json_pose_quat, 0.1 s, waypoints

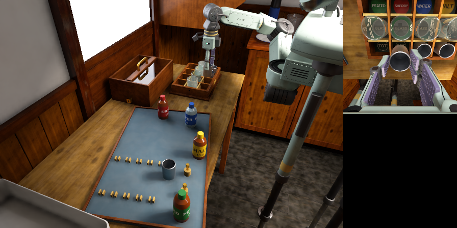R 589 -80 143, 0 0 -100, 21 -98 0, 42. Base. Camera 120 952 665, 45 -67 -59, -83 -55 -1
{"arm": {"position": [0.589, -0.080, 0.143], "rotation": [0.002, -0.994, -0.106, 0.001], "gripper": 0.042}, "base": [0.000, 0.000, 0.000]}

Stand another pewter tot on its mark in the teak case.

{"arm": {"position": [0.588, -0.083, 0.124], "rotation": [0.001, -0.994, -0.108, 0.001], "gripper": 0.038}}
